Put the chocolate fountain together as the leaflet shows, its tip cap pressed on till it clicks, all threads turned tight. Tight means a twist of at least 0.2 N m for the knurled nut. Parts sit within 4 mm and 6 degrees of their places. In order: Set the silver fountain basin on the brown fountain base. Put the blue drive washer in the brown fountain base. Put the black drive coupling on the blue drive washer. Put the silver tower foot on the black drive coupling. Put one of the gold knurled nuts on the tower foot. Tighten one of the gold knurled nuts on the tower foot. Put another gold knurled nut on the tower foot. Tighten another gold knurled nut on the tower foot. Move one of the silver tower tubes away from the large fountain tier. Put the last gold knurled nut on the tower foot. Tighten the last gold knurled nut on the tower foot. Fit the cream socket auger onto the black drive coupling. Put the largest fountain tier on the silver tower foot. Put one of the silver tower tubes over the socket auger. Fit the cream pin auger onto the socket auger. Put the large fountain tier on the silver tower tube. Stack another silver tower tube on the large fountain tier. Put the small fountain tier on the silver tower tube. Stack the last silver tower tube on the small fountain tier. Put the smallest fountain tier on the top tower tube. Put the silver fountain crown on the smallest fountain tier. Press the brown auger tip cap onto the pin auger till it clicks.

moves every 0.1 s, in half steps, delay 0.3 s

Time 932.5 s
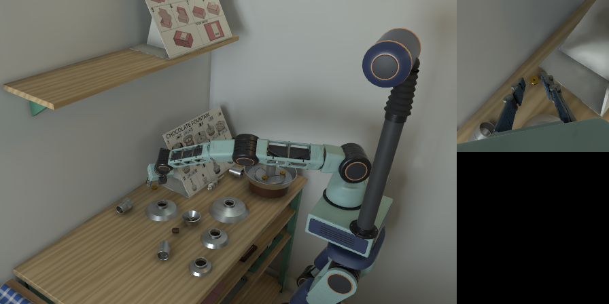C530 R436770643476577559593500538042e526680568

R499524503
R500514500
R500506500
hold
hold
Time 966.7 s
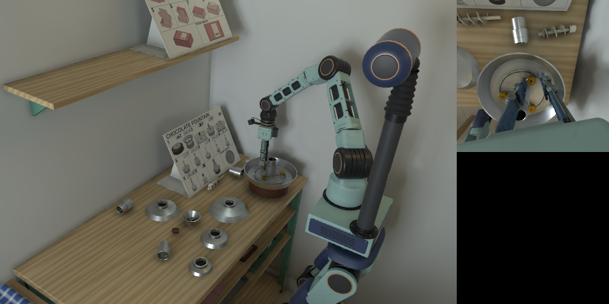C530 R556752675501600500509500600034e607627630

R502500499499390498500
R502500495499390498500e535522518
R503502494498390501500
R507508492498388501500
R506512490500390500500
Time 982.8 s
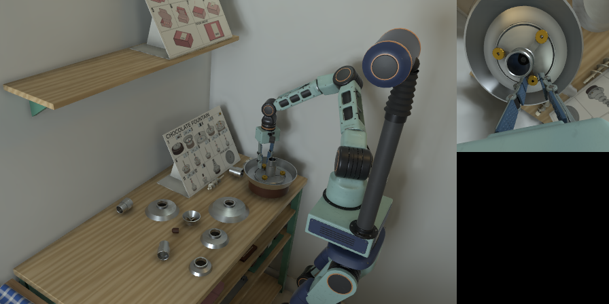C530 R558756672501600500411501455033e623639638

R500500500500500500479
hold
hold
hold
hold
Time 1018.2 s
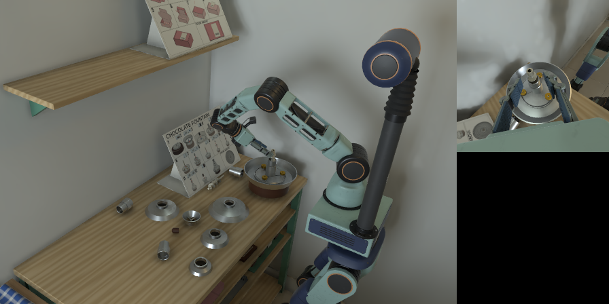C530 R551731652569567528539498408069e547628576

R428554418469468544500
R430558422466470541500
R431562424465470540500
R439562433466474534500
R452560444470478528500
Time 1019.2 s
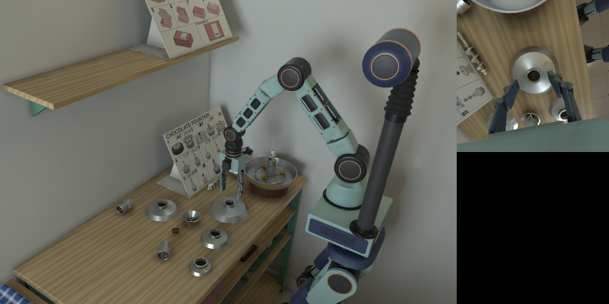C530 R518761615501600501578500438074e560619588

hold
R500512500
R502526499
R502530499
R502526499
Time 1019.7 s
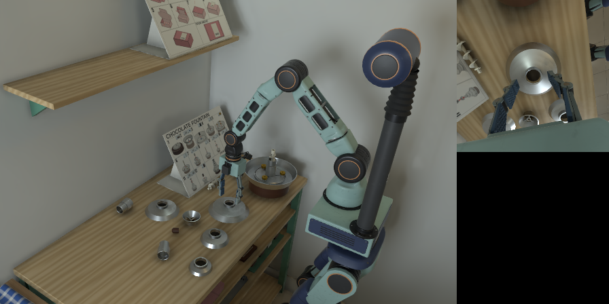C530 R518763615500600500579500438074e559620589

R500514500
hold
hold
hold
R500500500500500500463
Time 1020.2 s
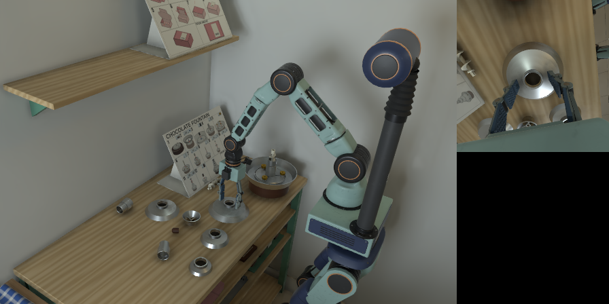C530 R518769615500600500579500438074e556623591

hold
hold
hold
hold
hold
hold
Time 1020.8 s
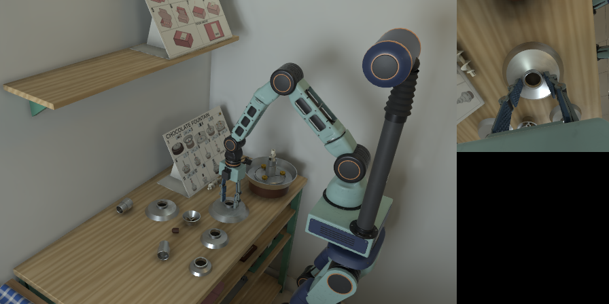C530 R518769615500600500579500438050e556623591

hold
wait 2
R500472500e518482499
R500440500
R500408500
R500390500
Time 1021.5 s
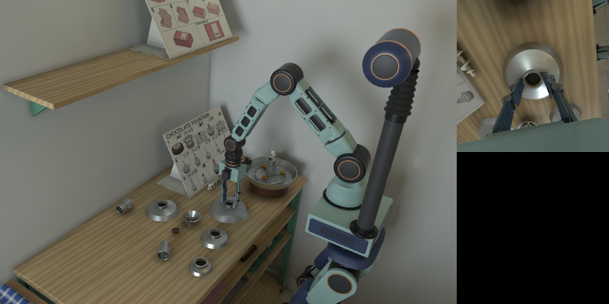C530 R518769615500600500579500438049e558622591

R500378500
R500374500
R500376500
R502380504
R515388515
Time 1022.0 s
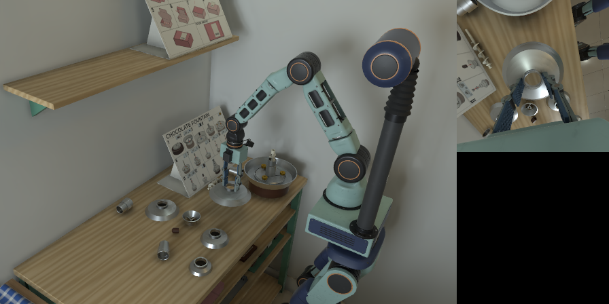C530 R518741615500600500579500438049e573607582

R532400533
R557436558
R576478577
R586498587
R586500587
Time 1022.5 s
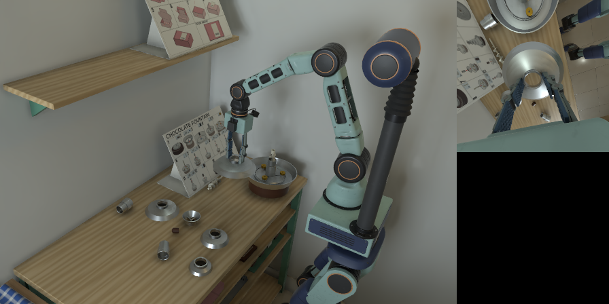C530 R523711620499600500579501439049e589599576

R586498587
R589498588
R585500586
R582502583
R565520565
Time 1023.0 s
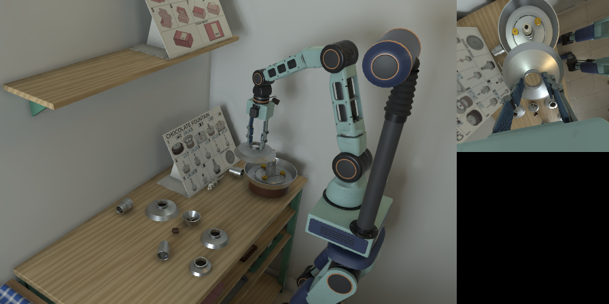C530 R547710643499600499579500439049e594599582

R545538544
R520554521
R507564508
R500562500e488516527
R499552498e493514524
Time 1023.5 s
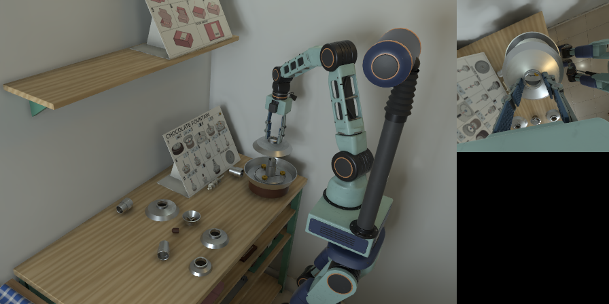C530 R564716660499600499579500438049e593602591

R499530498
hold
hold
hold
hold
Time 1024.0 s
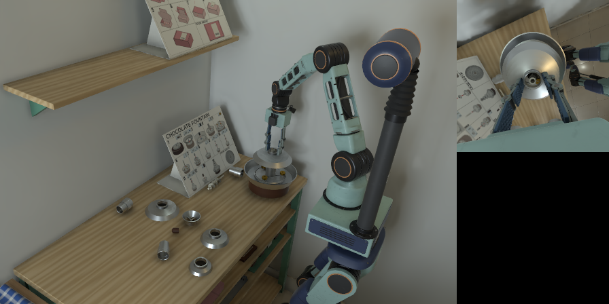C530 R564729660500600500579500438049e591605596

R500502500
R500504500
R500508500
R500510500502500499500
R500510500
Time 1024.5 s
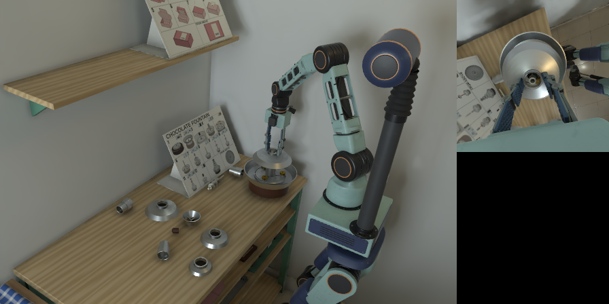C530 R564730660500600500579500438049e591605596

R500508500
R500508500
R500510500
R500510500
R500510500
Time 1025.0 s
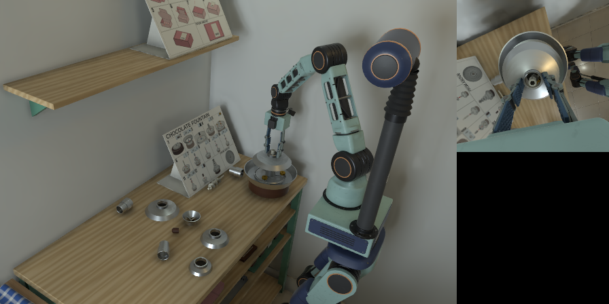C530 R564733660500600500579500438049e590606598

R502510499
R502510499
R500508500
R500510500
R500510500
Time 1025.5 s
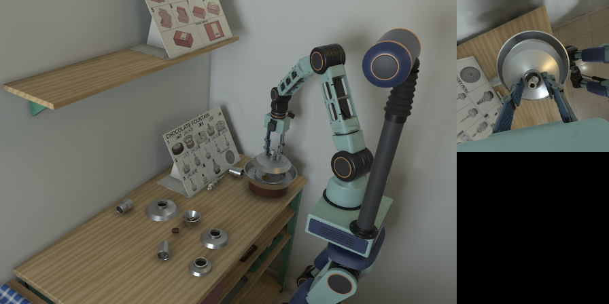C530 R564736660500600500579500438049e589607599

R500510500
R500508500
R500510500
R500510500
R500510500
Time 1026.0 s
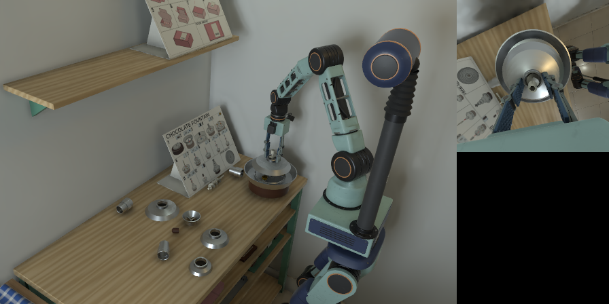C530 R564739660500600500579500438049e588608601

R500508500
R502508499
R502510499
R500510500
R498510501
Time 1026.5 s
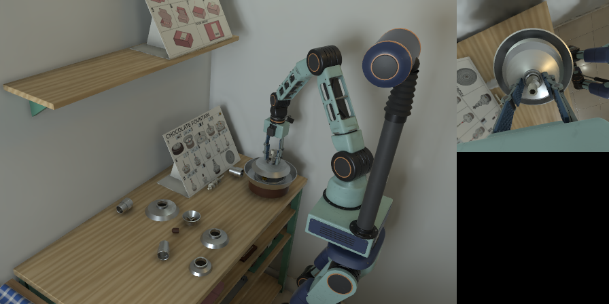C530 R564742660500600500579500438049e587609602

R500508500
R500506500
hold
R500500500
hold
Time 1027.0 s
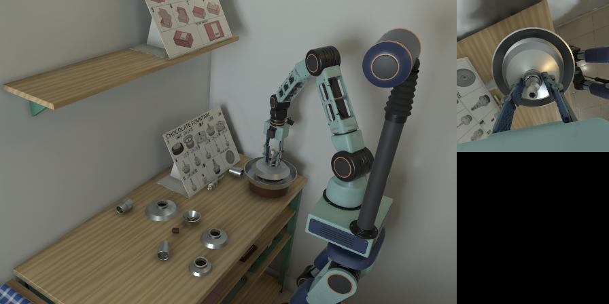C530 R564744660500600500579500438049e586610603

hold
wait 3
R500500500500500500525
hold
hold
hold
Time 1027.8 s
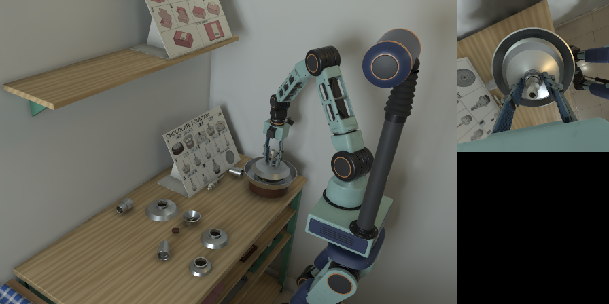C530 R564744660500600500579500438049e587610603

hold
hold
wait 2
R500474500
R500444500
R500414500
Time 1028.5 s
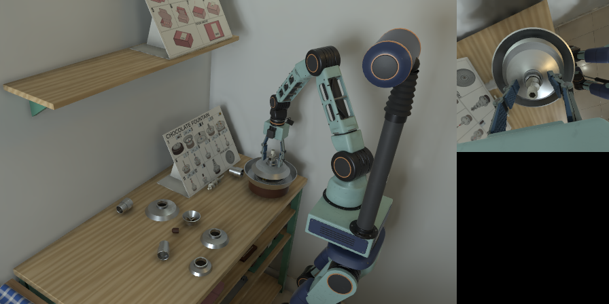C530 R564744660500600500579500438074e587610603

R498398501500502500500
R486394508499514498500
R474410514501530497500
R457444526502548495500
R447480533503560494500
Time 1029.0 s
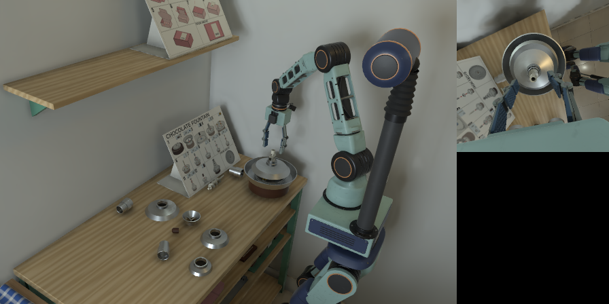C530 R563721661500600501576501435074e592603593

R440500537503564494500
R439502535502564492500
R443500533502564492500
R444502535502562492500
R444502535502562492500
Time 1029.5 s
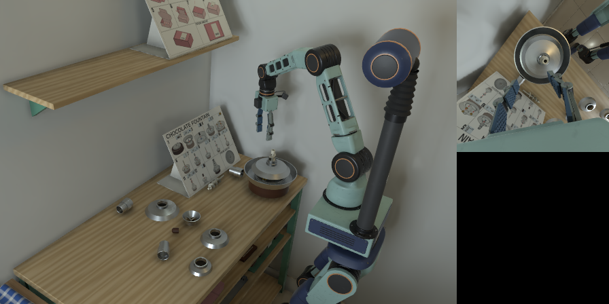C530 R551714668506600502538499407074e584606594

R443504533501562493500
R443518533499562494500
R451538531499556494500
R469576522500538496500
R486606508500516500500
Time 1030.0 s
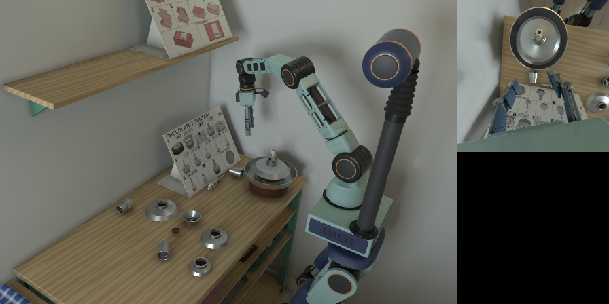C530 R536714678515599496479499402074e567622604

R496620502501504502500
R498616501
R500612500
R500602500
R500578500
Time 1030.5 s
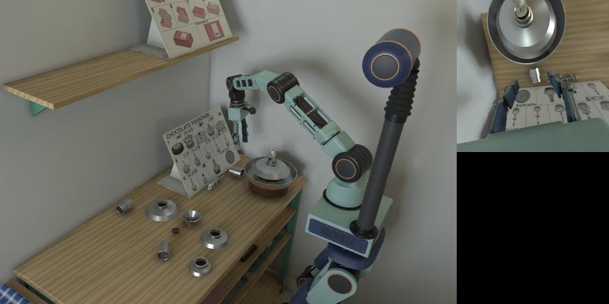C530 R530738682516598491456499410074e558640613

R500554500
R500530500
hold
hold
hold
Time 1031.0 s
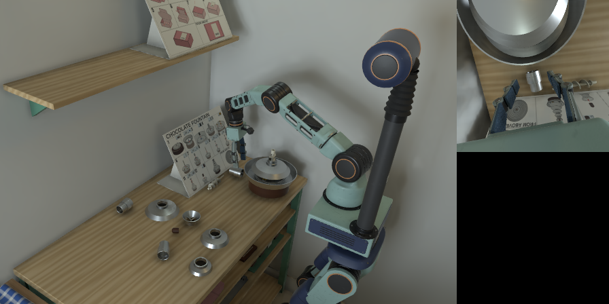C530 R530761681516598492457500410074e554652617

hold
R496518502500500500496
R493536504
R495542503
R498538501
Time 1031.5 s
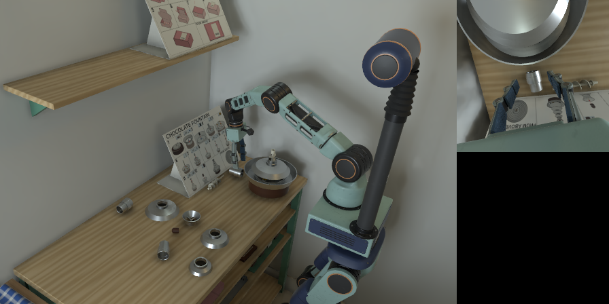C530 R529762682516598492457500410072e554653618

R500534500
R500532500
R500520500
hold
hold
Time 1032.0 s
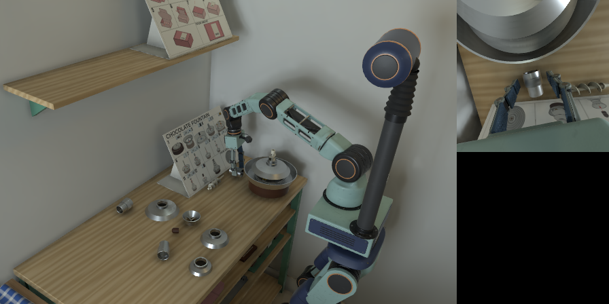C530 R529772682516598492457500410070e553659619

hold
R500500500500500500463
hold
hold
hold
hold
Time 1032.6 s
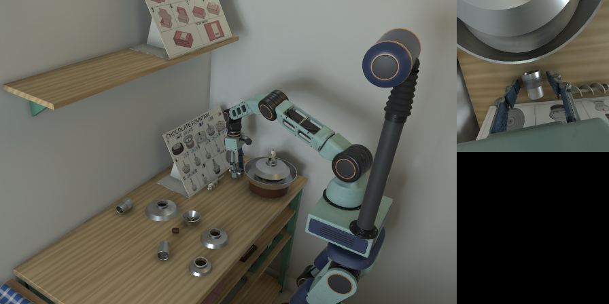C530 R529773682516598492457500410062e553660620

hold
hold
hold
R500472500
R500440500
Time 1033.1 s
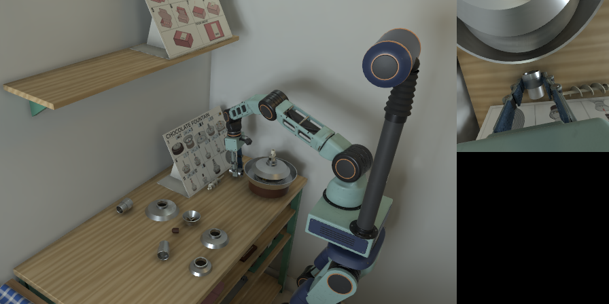C530 R529773682516598492457500410045e553660620

R500408500
R500392500500500500500e519436485
R500380500
R502380499
R500376500
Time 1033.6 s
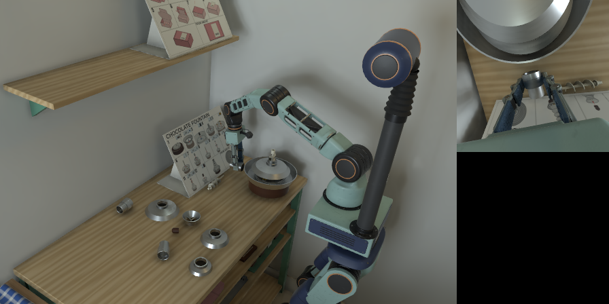C530 R529762682515598492457500410045e554653617

R504384498501500502500
R518408490508496519500
R532434483514492534500
R544460476518490545500
R547484474519490551500
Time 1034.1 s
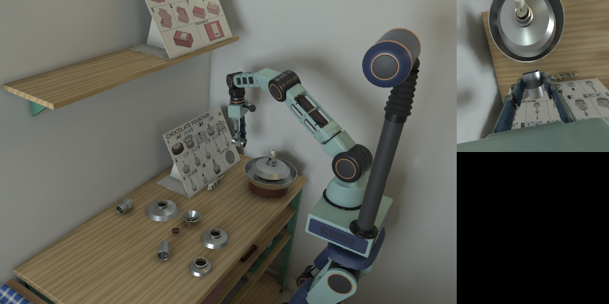C530 R529727682513599494457500410045e563630609

R551496472520490553500
R551498472519490551500
R549500473515488549500
R547500474512488548500
R546500475512490548500
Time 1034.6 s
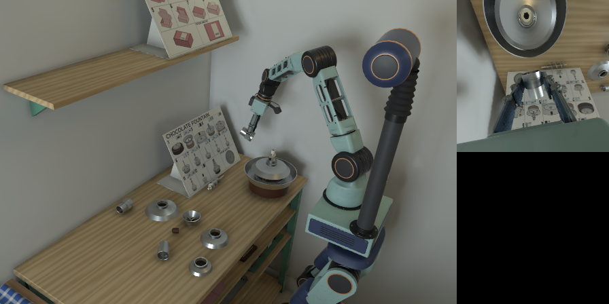C530 R541720675467594512466500406045e592605597

R548500471513488552500
R552500470514486559500
R553498471514486563500
R555496472513486566500
R550506475511488558500
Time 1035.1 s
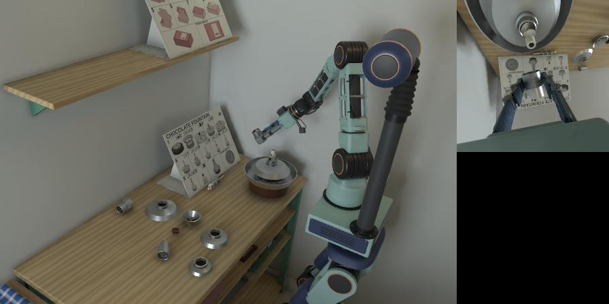C530 R554719667427566518476499403045e613604603

R542520477507490546500
R525536484505492529500
R510550493
R501540497
R499518498
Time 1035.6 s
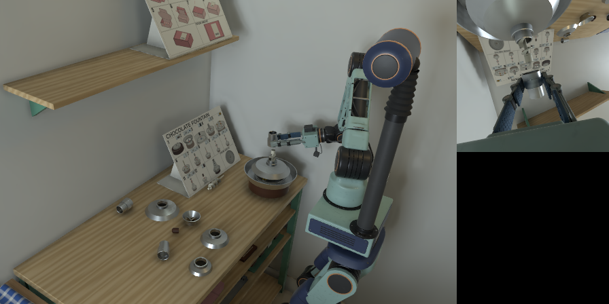C530 R567721660403521514485500401045e631625627

hold
hold
R498500501498500501500
R498502501
R498508501499500503500
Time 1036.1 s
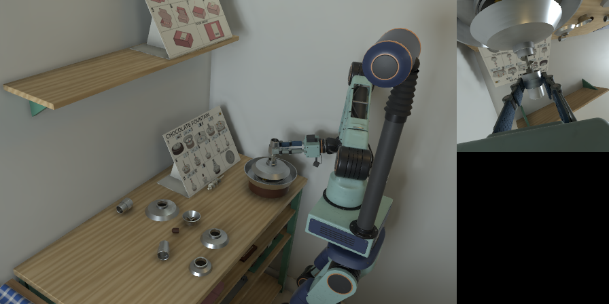C530 R568728659403518514486500401045e632629631

R498518501
R498528501
R500530500
R500526500
R500516500
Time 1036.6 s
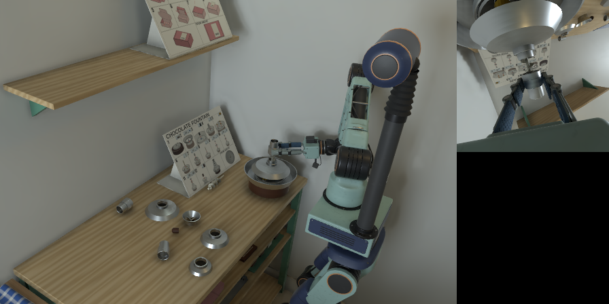C530 R567730660402517513486500401045e632632633

hold
hold
hold
R502502499
R501504497502500499500
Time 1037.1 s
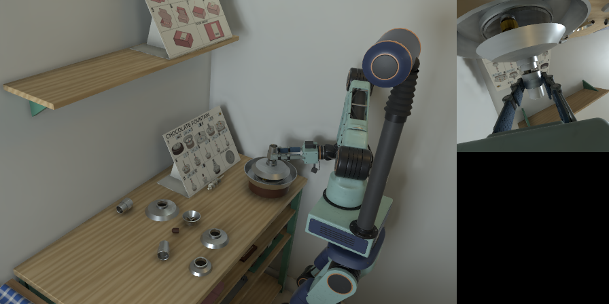C530 R567735660402517513486499401045e633637636

R502506499
R502508499
R500510500
R500510500
R500510500
